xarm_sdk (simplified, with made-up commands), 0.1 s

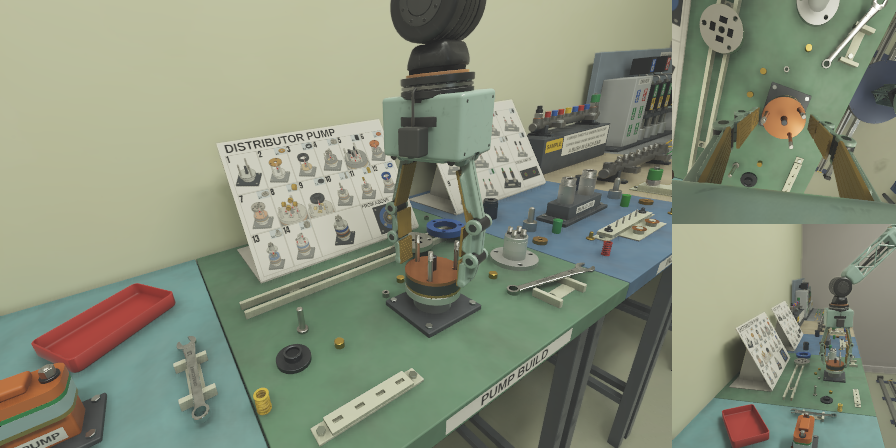R 634 -410 92, 0 0 -100, -77 64 0, 98. Base. Camera 695 54 344, 17 -91 -37, -99 -15 -9
arm.set_servo_cartesian([633.6, -409.7, 91.9, -180.0, -0.1, -129.7])
arm.set_gripper_position(472)
base.move(0.0, 0.0, 0.0)

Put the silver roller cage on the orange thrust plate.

arm.set_servo_cartesian([633.8, -411.5, 119.8, -179.9, -0.1, -129.7])
base.move(0.1, 0.1, 0.0)
